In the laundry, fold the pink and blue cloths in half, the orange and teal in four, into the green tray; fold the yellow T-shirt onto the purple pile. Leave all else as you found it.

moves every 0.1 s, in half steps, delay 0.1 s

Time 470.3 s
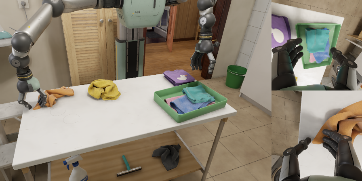C531 R380636446503600503578496563032t500475644i523525646m500524646r477525646e398535510 L588600484508598481539479410079t500549645i523452646m500452646r477452646e614501559

Rt500500501i500499500r500499500
Rt500502500
Rt500505499i500497500m500498500r500497500
Rt500509497i500495499m500495499r500495499
R503502506502500498500t500512497i500494499m500494499r500494499
Rt500511497i500495499m500494499r500495499
Ri500496499m500495499r500496499
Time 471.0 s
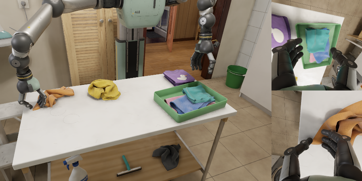C531 R380636446504600503578495563022t500481642i523520646m500521646r477520646e398535510 L588600484508598481539480410079t500549645i523452646m500452646r477452646e614501559

Rt500492503i500503501m500503501r500503501
Ri500505502m500505502
R501498504i500506502m500506502
Rt500495503i500502502m500502502r500500501
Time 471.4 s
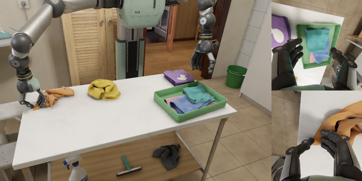C531 R380636446504600503578495563019t500483643i523520646m500520646r477520646e399535510 L588600484508598481539480410079t500549645i523452646m500452646r477452646e614501559

Rt500496502
Rt500499501i500497500m500497500r500497500
Rt500501500m500497499
Rt500505499i500495499m500495499r500496499
Rt500509497i500494498m500494498r500495498
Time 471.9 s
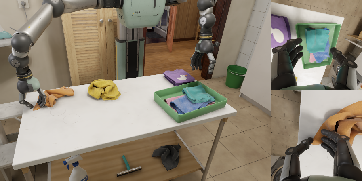C531 R380636446504600503578495563021t500481644i523520647m500520647r477519647e399535510 L588600484508598481539480410079t500549645i523452646m500452646r477452646e614501559

Rt500511496i500493498m500494498r500494498
Rt500510497m500495499r500495499
Ri500496499m500496499r500496499
R501498504m500496499r500497499
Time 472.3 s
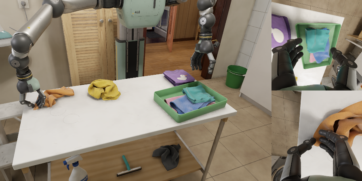C531 R380637447504600503578495563006t500490641i523514645m500514645r477514645e399535510 L588600484508598481539480410079t500549645i523452646m500452646r477452646e614501559

R501498504t500503500i500497500r500497500
Rt500503500i500497500m500497500r500497500
Rr500497500
Rt500503499i500497499m500497500r500497499
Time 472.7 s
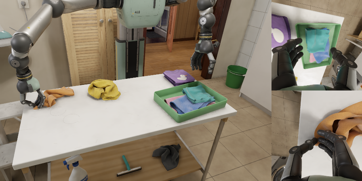C531 R380637447504600503578495563000t500494641i523510645m500510644r477510645e398535510 L588600484508598481539480410079t500549645i523452646m500452646r477452646e614501559

Rt500504499i500497500m500497500r500497500
hold
Rr500497500
R501498506t500504499i500498500m500496499r500497499
Rr500497499
Rt500505498i500498499m500495499r500497499
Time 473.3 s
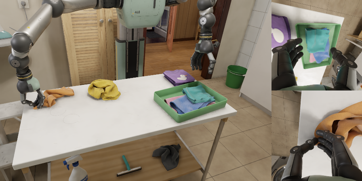C531 R380636447504600503578495563000t500496641i523507645m500509645r477507645e398535510 L588600484508598481539480410079t500549645i523452646m500452646r477452646e614501559

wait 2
Ri500499500
hold
R503496504
R503492504
R500488502m500494498r500498500
R501484504
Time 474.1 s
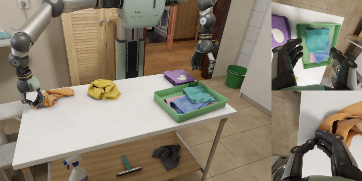C531 R380636447504600503578495563000t500496641i523505644m500509646r477505644e398534511 L588600484508598481539480410079t500549645i523452646m500452646r477452646e614501559

R501480504i500499500
R501480504t500505498
R503482504
R503486504
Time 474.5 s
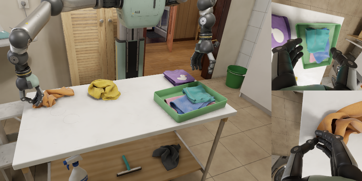C531 R380632447504600503578495563000t500497641i523504644m500510646r477504644e397533511 L588600484508598481539480410079t500549645i523452646m500452646r477452646e614501559

R502490502t500494504i500504503m500500501r500503503
Rt500497504i500501503m500496501r500500503
R501496504t500499503i500499502r500498502
Rt500502501i500496500m500494499r500495500
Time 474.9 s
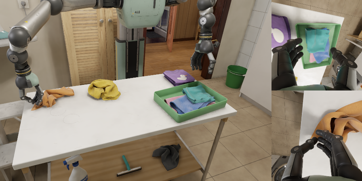C531 R380631447504600503578495563000t500494644i523506647m500509647r477505647e397532511 L588600484508598481539480410079t500549645i523452646m500452646r477452646e614501559

Rt500504500i500495500m500492499r500495499
Rt500504500i500496500
Rt500501500i500501500m500497499r500502500
Rt500500499m500496498
